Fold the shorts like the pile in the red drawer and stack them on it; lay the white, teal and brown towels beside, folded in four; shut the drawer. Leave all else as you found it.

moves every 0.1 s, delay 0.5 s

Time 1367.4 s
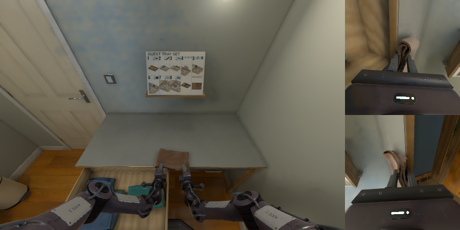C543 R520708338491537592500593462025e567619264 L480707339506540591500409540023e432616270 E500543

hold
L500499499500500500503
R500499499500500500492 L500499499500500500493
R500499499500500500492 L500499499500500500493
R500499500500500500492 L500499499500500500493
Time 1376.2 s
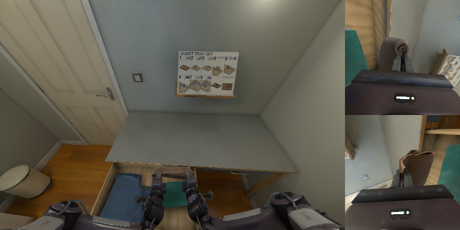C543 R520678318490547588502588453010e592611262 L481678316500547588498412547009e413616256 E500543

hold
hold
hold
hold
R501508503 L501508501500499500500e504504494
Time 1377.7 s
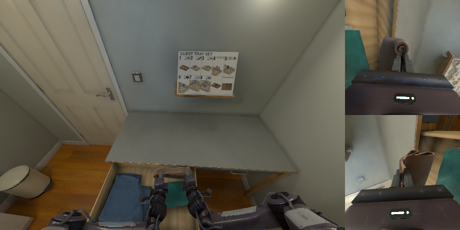C543 R521689323489548587504588453010e590612262 L482689319497547588496412547009e420621250 E500543

R499517504501500500500 L499517505
R499517504501500500500 L499517505
R499516504 L499516503
R500514500 L500514499
R501512495499500499500e492503500 L500512495
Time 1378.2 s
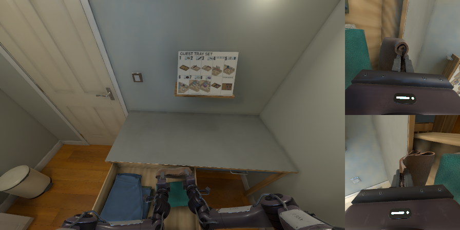C543 R522699327487548587505588452010e586615262 L483700322494548588495412548009e428623249 E500543

R500511492498500499500 L500511493499500500500
R500511493 L500511493498500500500
R500512493498500499500 L500511493
R500512493498500499500 L500511492498500499500
R500510489496500500500 L501510489496500499500
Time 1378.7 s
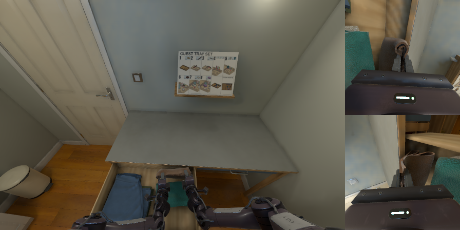C543 R522709329487547587505588453010e578619259 L483709324494548588495412547009e435625248 E500543

R500508486494499499500 L501509486494500500500
R501508485493499499500 L500508485493500500500
R501508484493500499500 L501508485493500499500
R501508485493500499500 L500508485493499499500
R501508486493500499500 L501507486493499499500e493499500
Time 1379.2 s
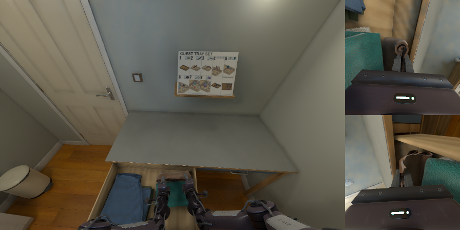C543 R523716325488550586505587450010e574620258 L483716321495550586495413550009e439625247 E500543

R500504491495500499500 L501504491e495499502
R500501496
hold
hold
hold
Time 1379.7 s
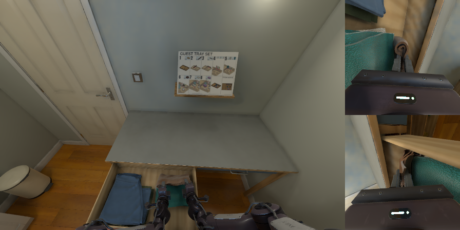C543 R523721318488560579506580441010e578620257 L484721313495560580494420560009e436626244 E500543

hold
L499500499
hold
L499500499
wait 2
R500503493495500500500 L500503492495500500500
R500507487491500499500 L500506486491501499500
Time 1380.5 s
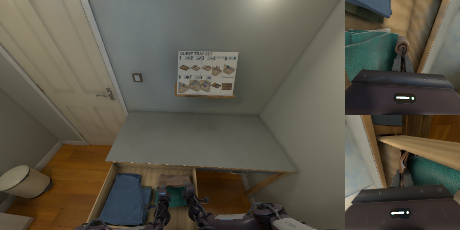C543 R523722316488563577507578437010e579620256 L484722311495563578493422562009e435625245 E500543

R500508485490500499500 L500507484490500499500
R500508484490500499500 L499508485490500499500
R501508484489500499500 L500508485490500499500
R501507485489500499500 L500508485490500499500
R501507486491500499500e505497503 L501507485490500499500
R501507487492500499500 L500506487491500499500
R500507488491500499500 L500506488492500499500
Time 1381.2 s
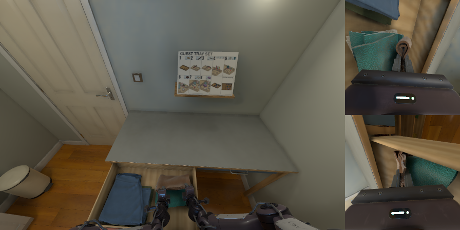C543 R523724311489570570507571430010e582619256 L484724307496570571493429570009e431625244 E500543

R501507487491500499500 L500507488492500499500
R501507487492500499500 L500507488492500499500
R501506488492500499500 L501506488492500499500
R501504491 L500503492
L499501496
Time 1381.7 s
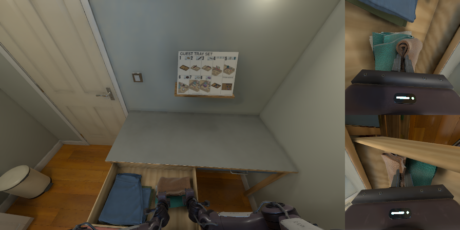C543 R524729304490581557509558419010e585617256 L485729299497582557492443582009e427624242 E500543

hold
hold
L500500499
hold
hold
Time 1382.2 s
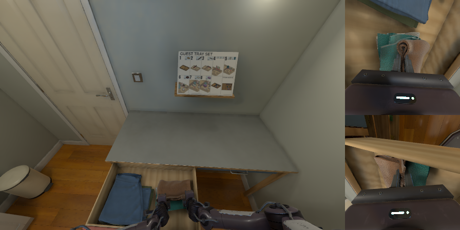C543 R524732299491588547509548413010e587617256 L485732294499588547491453588009e426624240 E500543

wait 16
R500497504500499500500 L499495504501500500500
R500492510502499500500 L499491510503500501500
R500490512503500499500 L499489513504500501500
R500490513504500499500 L500489513504500501500
R499489514504500500500 L499489513504500500500
R499488513504500500500 L499488513505500500500
R499486512505500500500 L499487512505500501500
